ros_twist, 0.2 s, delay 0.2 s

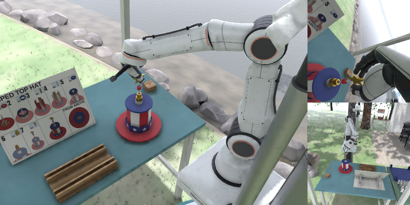R 580 50 1117, -3 -43 -90, 98 -18 5, 30, tips 21 41 176, 34 92 178, 9 92 178, -14 59 89, -31 57 81. Base. Camera -168 661 1857, 53 -51 -68, -66 -75 4

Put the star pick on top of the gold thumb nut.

twist: {linear: {x: -0.005, y: -0.001, z: 0.119}, angular: {x: 0.00, y: 0.00, z: 0.00}}
gripper: {position: 0.060}
thumb: {thumb_x: 0.000, thumb_y: -0.012, thumb_z: 0.000}
index: {index_x: 0.000, index_y: 0.013, index_z: 0.000}
middle: {middle_x: 0.000, middle_y: 0.012, middle_z: 0.000}
ring: {ring_x: 0.000, ring_y: 0.000, ring_z: 0.000}
little: {little_x: 0.000, little_y: -0.001, little_z: 0.005}
cmd_vel: {linear: {x: 0.000, y: 0.000}, angular: {z: 0.00}}
